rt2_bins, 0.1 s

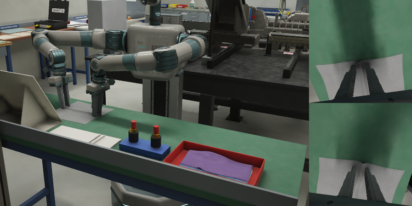R 421 -370 15, 2 12 -99, -98 17 0, 24. L 457 -166 15, -2 -12 -99, 98 -18 0, 26. Base. Camera 1869 614 645, -89 -30 -34, -32 95 1

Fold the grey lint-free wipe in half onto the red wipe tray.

0 128 128 128 128 128 128 214 128 128 128 128 128 128 208 128 128 128
